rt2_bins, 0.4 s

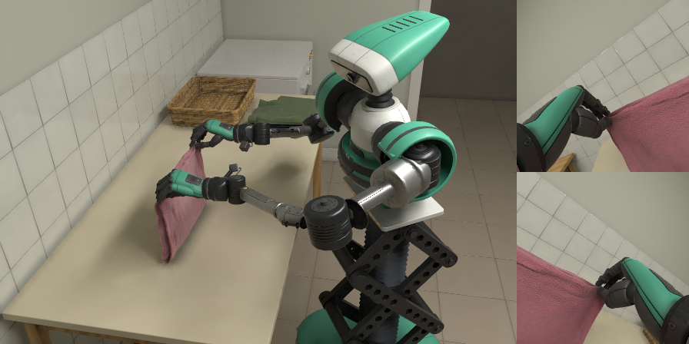R 497 -340 244, 69 -30 -65, 55 -36 75, 0, tips 15 45 122, 23 58 127, 2 58 128, -13 47 122, -28 49 110. L 633 -81 247, 66 -39 -65, -60 24 -76, 0, tips 20 -38 124, 22 -54 127, 5 -51 127, -13 -47 122, -28 -49 109. Base. Camera 676 1178 1046, -21 -83 -52, -96 27 -4

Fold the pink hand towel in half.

0 161 112 147 135 142 130 255 128 128 128 128 128 128 128 128 128 128 128 128 128 128 128 160 112 148 134 142 126 255 128 128 128 128 128 128 128 128 128 128 128 128 128 128 128 128 128 128
